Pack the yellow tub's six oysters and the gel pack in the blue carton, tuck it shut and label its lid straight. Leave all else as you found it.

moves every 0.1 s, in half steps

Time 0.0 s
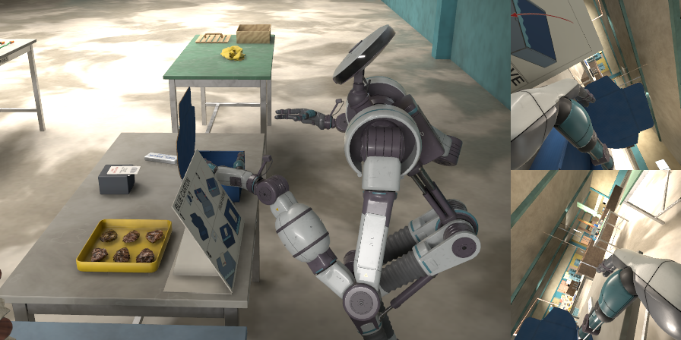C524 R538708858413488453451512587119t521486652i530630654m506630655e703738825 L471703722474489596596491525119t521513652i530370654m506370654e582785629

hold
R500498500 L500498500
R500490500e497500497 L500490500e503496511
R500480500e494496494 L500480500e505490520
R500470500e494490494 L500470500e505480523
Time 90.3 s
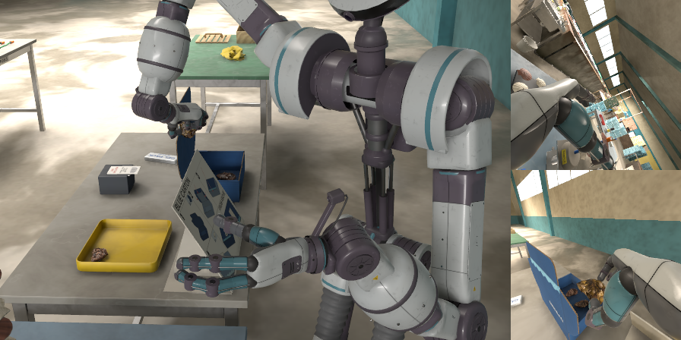C524 R448672710498582557588474540028t524527635i523596641m509555579e461535690 L477634456406489534535491593119t521513652i530370654m506370654e607717510

R560518565509466480500
R550526566506464483500
R538534566502462484500
R531540567500462486500
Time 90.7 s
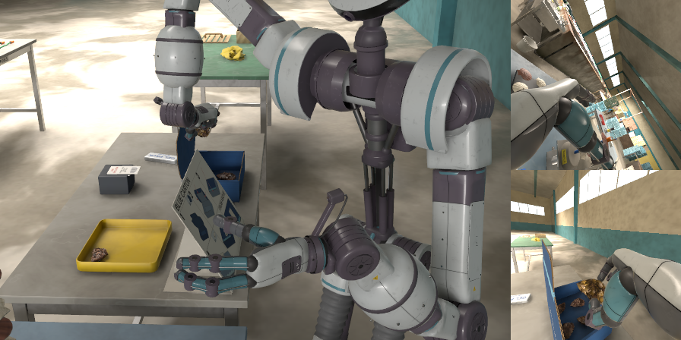C524 R457678724492581558572464560028t524527635i523596641m509555579e457536687 L477634456406489534535491593119t521513652i530370654m506370654e607717510

R523546567497462489500
R514552567495462489500
R507556565493460490500
R502558565492460491500
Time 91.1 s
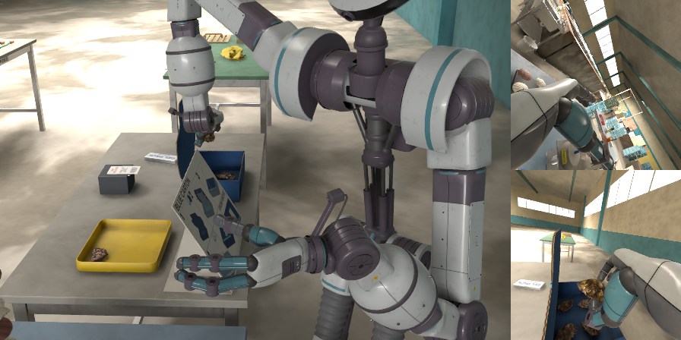C524 R460688737483584552551462578028t524527635i523596641m509555579e452542688 L477634456406489534535491593119t521513652i530370654m506370654e607717510

R499560565490462493500
R497562564490462493500e488552528
R496566562490460493500
R495570564489460494500
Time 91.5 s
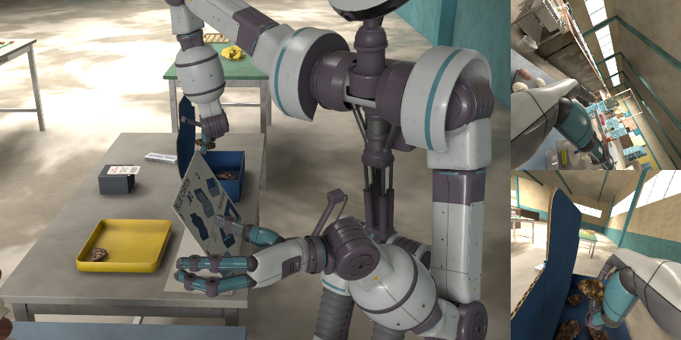C524 R459699748476588542530466589028t524527635i523596641m509555579e449552692 L477634456406489534535491593119t521513652i530370654m506370654e607717510

R495574564489462494500
R496576562489462494500
R496584559489462494500
R496594557487462496500e498596541
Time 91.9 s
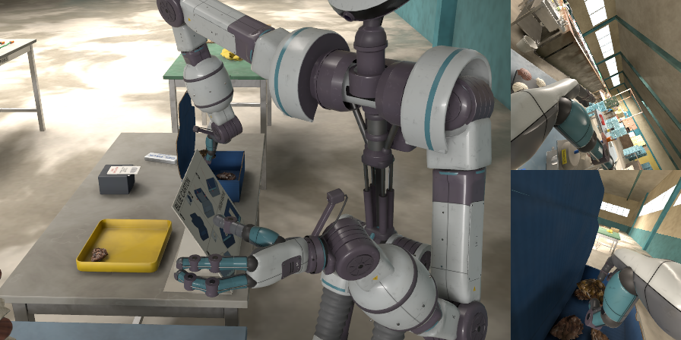C524 R458714760471592527504473596028t524527635i523596641m509555579e447567698 L477634456406489534535491593119t521513652i530370654m506370654e607717510

R496604545486466497500
R498610530486472500500
R500602514490480501500
R499582504493488501500
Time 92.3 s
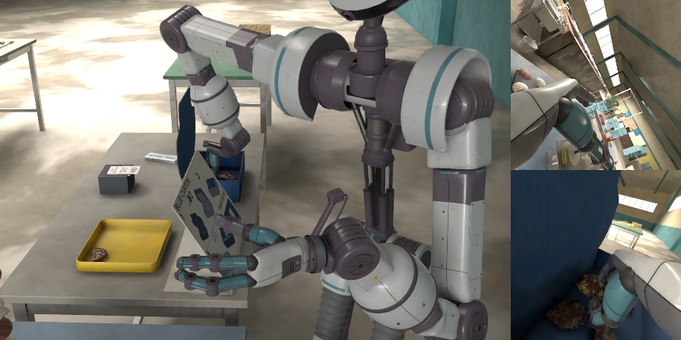C524 R457736766468594512484482597028t524527635i523596641m509555579e447588705 L477634456406489534535491593119t521513652i530370654m506370654e608717510

R500558500496492501500
R501536499497496503500
R503522500499498501500
hold
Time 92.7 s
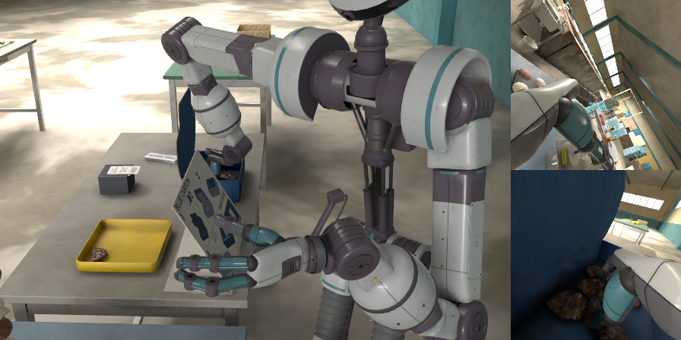C524 R457743766467594509481484597028t524527635i523596641m509555579e447597706 L477634456406489534535491593119t521513652i530370654m506370654e607717510

R500504500
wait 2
Rt500504499i501496499
Rt500499500i500499500
R500500500t500499501i500500501
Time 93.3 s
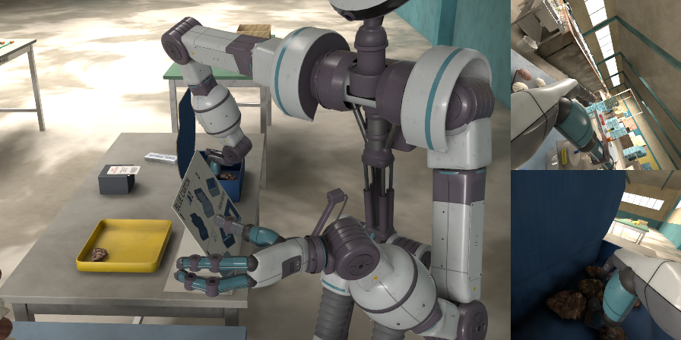C524 R457743766467594509481484597028t524527635i523597641m509555579e447597706 L477634456406489534535491593119t521513652i530370654m506370654e607717511

Rt499499501i500500502
Rt497499503i499501503
Rt499498504i499501503
Rt499497507i499502506
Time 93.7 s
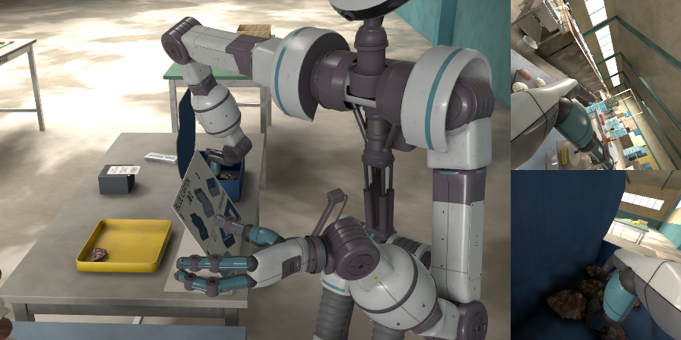C524 R457743766467594509481484597031t523526637i522599644m509555579e447597706 L477634456406489534534491593119t521513652i530370654m506370654e607717511

Rt499497507i499502506
hold
Rt498498502
R500504500
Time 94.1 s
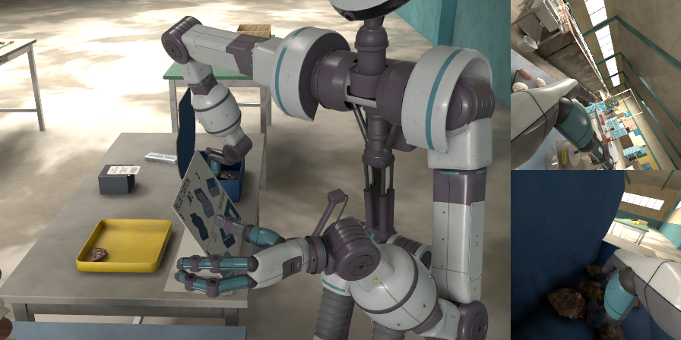C524 R457742766467594509481484597032t523526643i521601650m509555579e447596706 L477634456406489534535491593119t521513652i530370654m506370654e607717511

R500500500i500500499
R501488499t499496500i500500498
R501472499501500499500i500499497
R501444499501502496500t501498500i501499497m500500501
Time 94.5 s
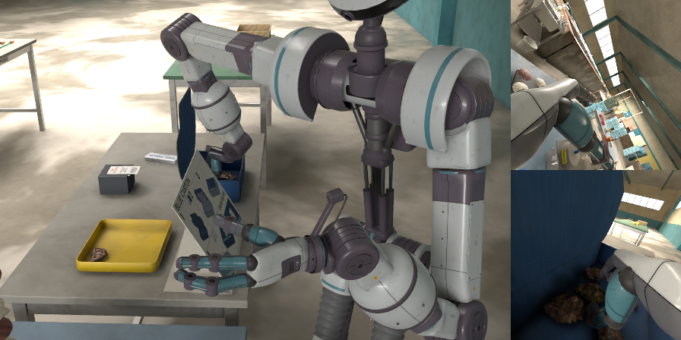C524 R457739766468594509481484597035t522522643i522600648m509555579e447594706 L477634456406489533534491593119t521513652i530370654m506370654e607717511

R499416496503504494500t501497502m500499506
R497396486506510494500t500496502i500500499m500498509e502388476
R496390467510518496500m500499509e506380469
R495394446511526500500m500500507
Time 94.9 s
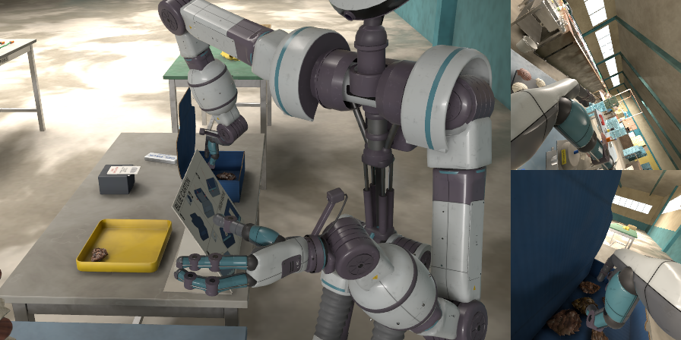C524 R457718762472594517490479597038t522518645i522599646m509553589e447574701 L477634456406489533534491593119t521513652i530370654m506370654e607717511

R496400432514530503500t500499500m500501505
R493410423517534506500
R493420423518536505500t500499500e505424459
R493430421517536506500
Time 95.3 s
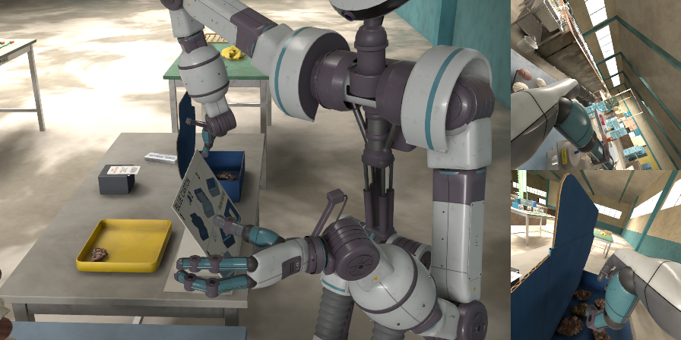C524 R456700747474590535513468594039t522517645i522599646m509554593e448555692 L477634456406489533534491593119t521513652i530370654m506370654e607717511

R493434421518536507500
R493440421517536509500
R489442416517538509500e510464482
R482446412513540510500
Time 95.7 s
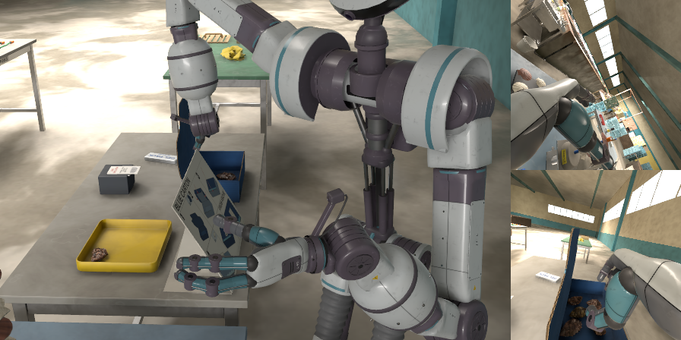C524 R455687731480584551538459583039t522517645i522599646m509554593e449545686 L477634456406489533534491593119t521513652i530370654m506370654e607717511

R476450409510540510500
R469458405504540510500
R461464399500540511500e515488507
R452474396494538514500e515498516
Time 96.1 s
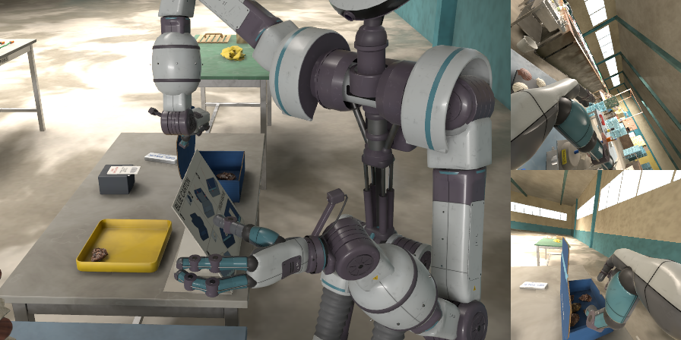C524 R449678712488581558562461568039t522517645i522599646m509554593e452540685 L477634456406489533534491593119t521513652i530370654m506370654e607717511

R442486397488536514500e512508524
R437498400481532515500
R432510404477530517500
R428518408473528518500
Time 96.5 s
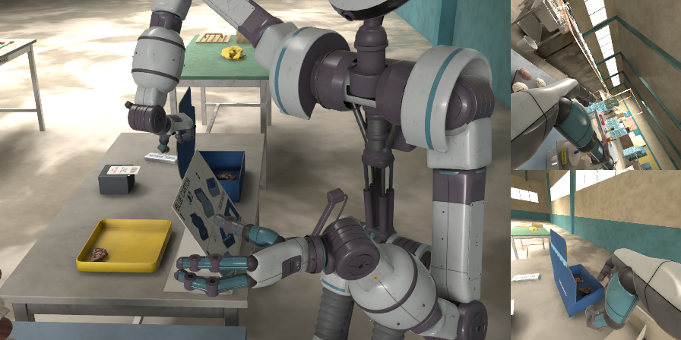C524 R437678692491586550580476556039t522517645i522599646m509554593e454543690 L477634456406489533534491593119t521513652i530370654m506370654e607717511

R427524410470526518500
R425528411470522518500
R427530412471522516500
R427532412471522514500
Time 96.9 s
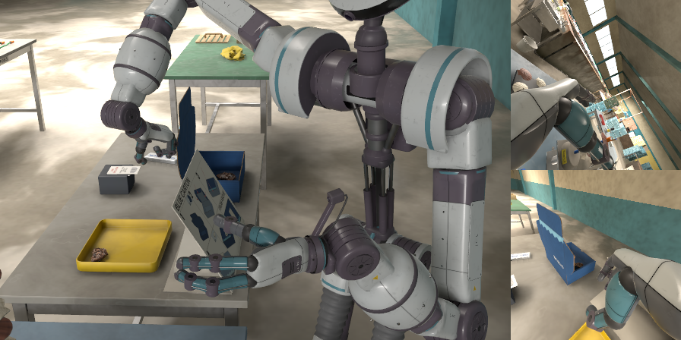C524 R422684673488593534590495544039t522517645i522599646m509554593e452552695 L477634456406489534534491593119t521513652i530370654m506370654e607717511

R427534412471522514500
R425538414473522512500
R425540414473522512500
R427542415474522511500
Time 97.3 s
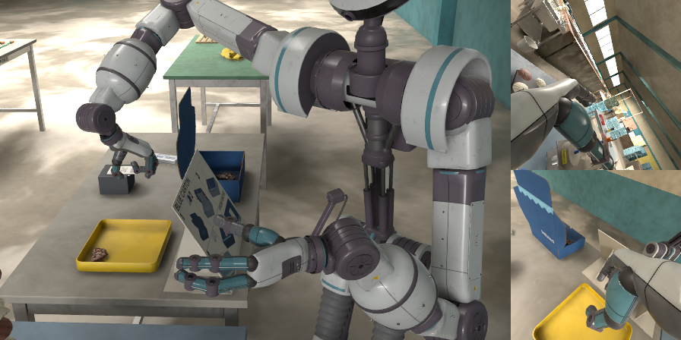C524 R407691655485597519595509530039t522517645i522599646m509554593e448568699 L477634456406489533534491593119t521513652i530370654m506370654e607717511

R427544415476520509500
R426550418476520507500
R426558421476522504500
R435566432479522498500
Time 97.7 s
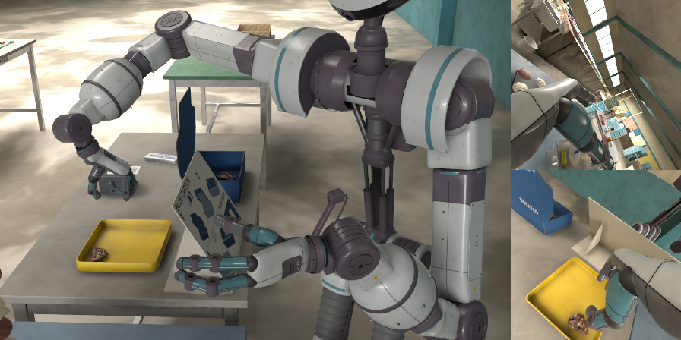C524 R393701639484599506598515513039t522517645i522599646m509554593e442591700 L477634456406489533534491593119t521513652i530370654m506370654e607717511

R446576447482520490500
R464570465486516486500
R481554483493512487500
R493532496497506491500
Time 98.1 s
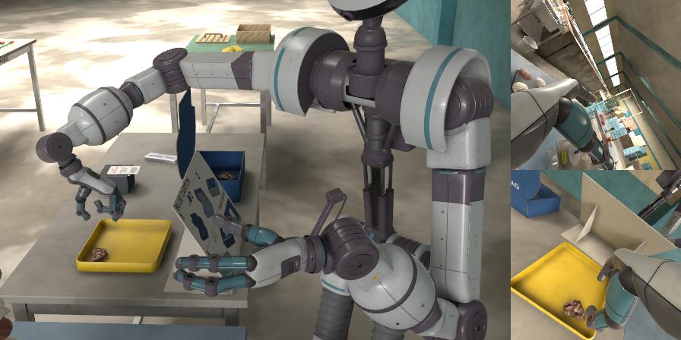C524 R387713633494600500600506502039t522517645i522599646m509554593e440618697 L477634456406489534534491593119t521513652i530370654m506370654e607717510

hold
hold
R500502500501500501500
hold
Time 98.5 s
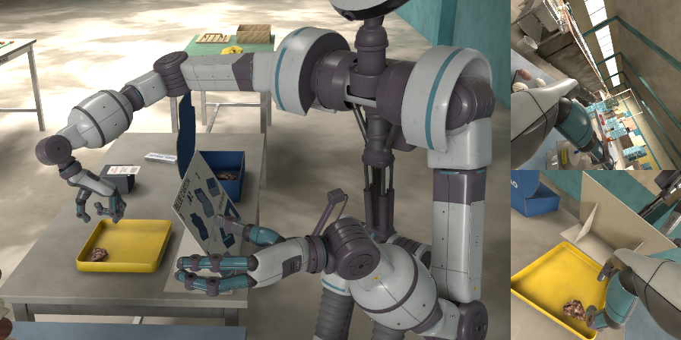C524 R387714633495600500600505502039t522517645i522599646m509554593e440621696 L477634456406489534535491593119t521513652i530370654m506370654e607717511

hold
R501514501t500498503i500502503
R504530504t500496506i500502507
R507556507t498496507i500501507
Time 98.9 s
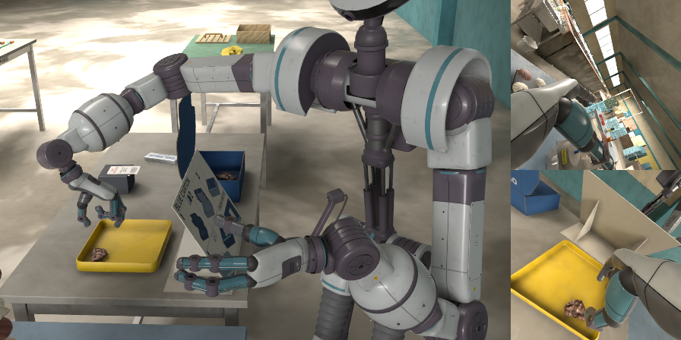C524 R387718633495600500600505502044t522514649i522602652m509554593e440622696 L477634456406489534535491593119t521513652i530370654m506370654e607717511

R506570509t499497505i499502505
R506578506t498499503i500502502
R504574504t501500501
R501560501t502500500
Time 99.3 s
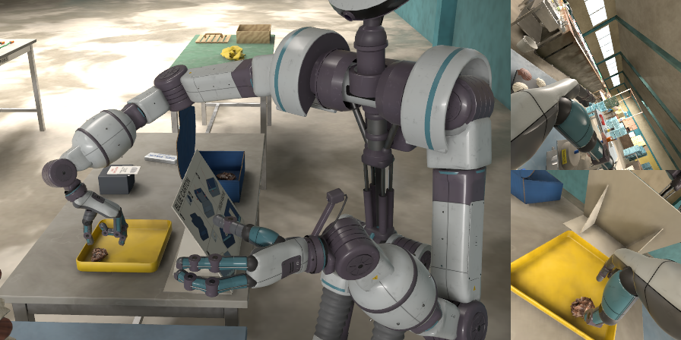C524 R388734634495600500600505502046t521512653i522604655m509554593e440631694 L477634456406489534534491593119t521513652i530370654m506370654e607717511

R501544501t501499500
R500532500t500499500
R500526500
R500516500
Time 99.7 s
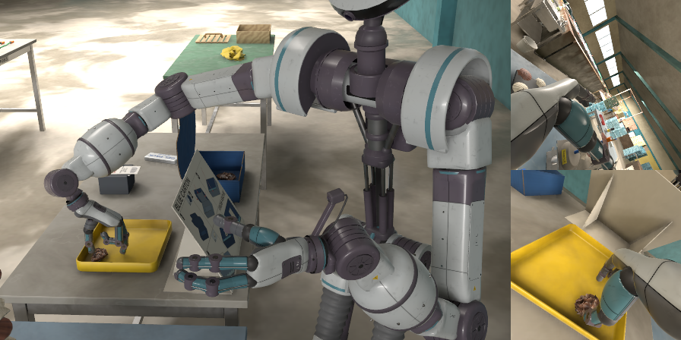C524 R388740634495600500600505502047t521511653i522604655m509554593e441637692 L477634456406489534534491593119t521513652i530370654m506370654e607717510

hold
hold
hold
R511502497
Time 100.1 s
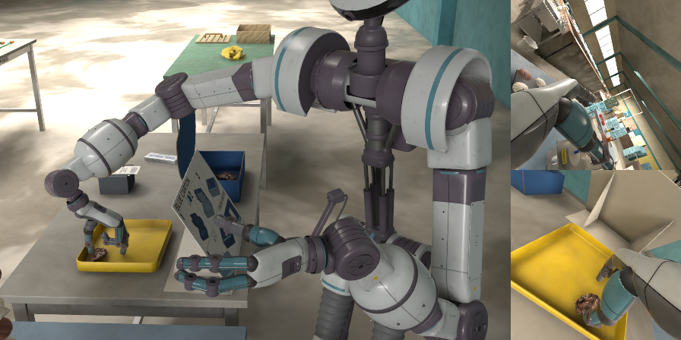C524 R388740634494600500600506502048t521511653i522604655m509554593e441637692 L477634456406489534534491593119t521513652i530370654m506370654e607717511

R524504496t501501500
R534504495
R537504495
R535504494t500504500
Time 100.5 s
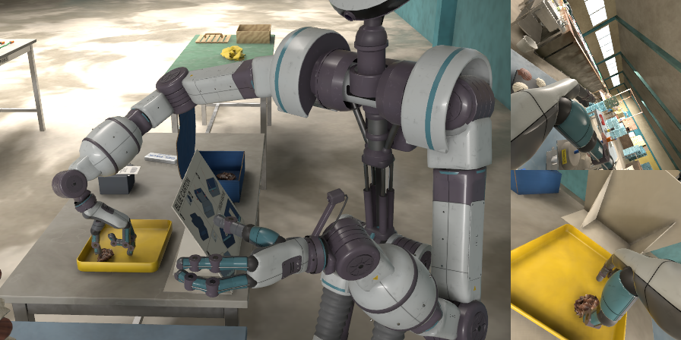C524 R395740634494600500600506502049t522509653i522604655m509554593e442633694 L477634456406489534535491593119t521513652i530370654m506370654e607717511

R531502495
R521490496
R510474499t500504501
R493454498
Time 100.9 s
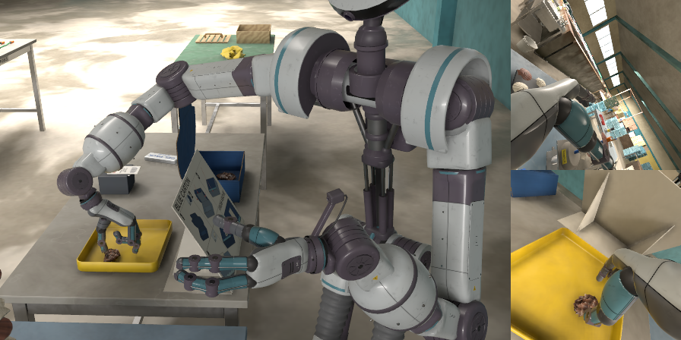C524 R398738633494600500600506502046t522513653i522604655m509554593e442629696 L477634456406489534535491593119t521513652i530370654m506370654e607717511

R486440497t499500500
R475436497t500498500
R470444495
R472462497t500499500
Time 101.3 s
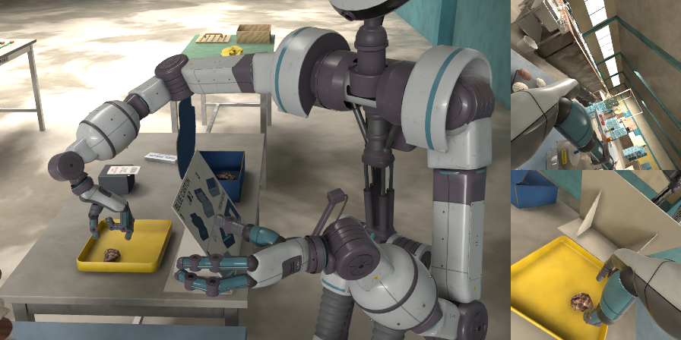C524 R393725632494600500600506502047t522512654i522604655m509554593e441624697 L477634456406489533534491593119t521513652i530370654m506370654e607717511

R482476498
R490488498
hold
hold
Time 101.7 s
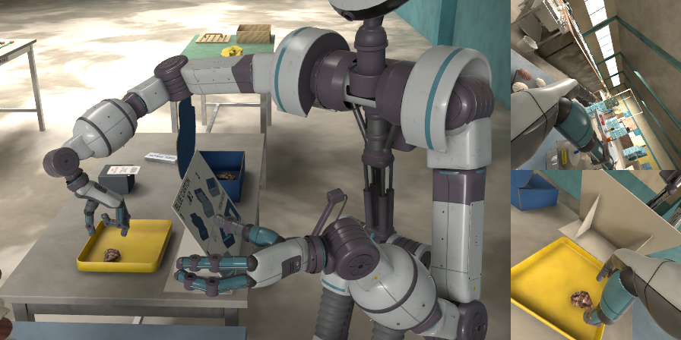C524 R391723632495600500600505502047t522512654i522604655m509554593e440624696 L477634456406489534535491593119t521513652i530370654m506370654e607717511

hold
R500516500500502500500
R500532500500504500500
R500554500500504500500
R499564499500504500500
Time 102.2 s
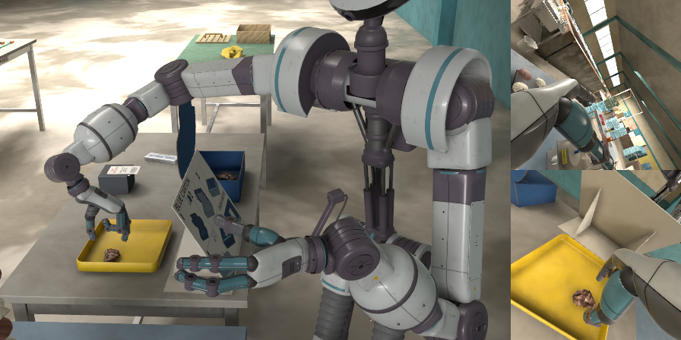C524 R391728632495600500600505500047t522512654i522604655m509554593e441628695 L477634456406489534534491593119t521513652i530370654m506370654e607717511

R500562497
R499552499
R500536500
R500528500
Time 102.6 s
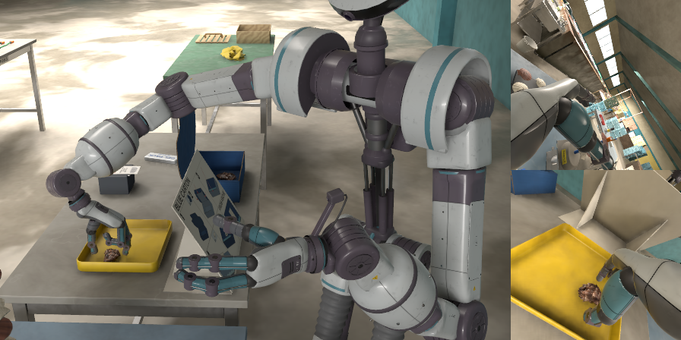C524 R391740632495600500600505499047t522512654i522604655m509554593e441637692 L477634456406489534534491593119t521513652i530370654m506370654e607717510

R500514500
hold
hold
hold
R500512500t500502497i500497494
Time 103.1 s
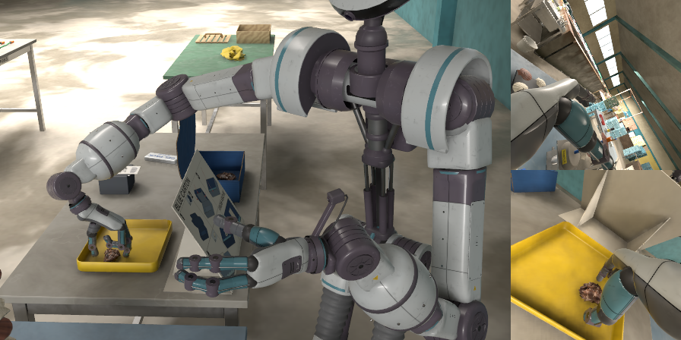C524 R391741632495600500600505499047t522512654i522604655m509554593e441638692 L477634456406489534535491593119t521513652i530370654m506370654e607717511

R500520500t501506490i501493489
R497526500t502510483i502490484
R496526499t502509483i503489486
R497518500t501508489i502490492
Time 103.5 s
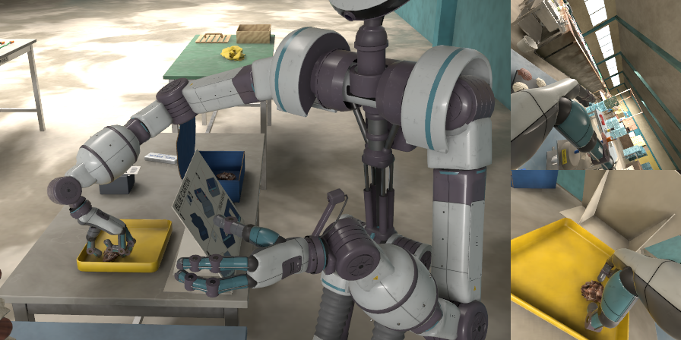C524 R391744632495600500600505499033t523521641i523595641m509554593e442641691 L477634456406489534534491593119t521513652i530370654m506370654e607717511

R500508500t501508495i502490497
Rt501504498i500501501
Rt501505498i500499500m500500498
Rt500506498m500499496
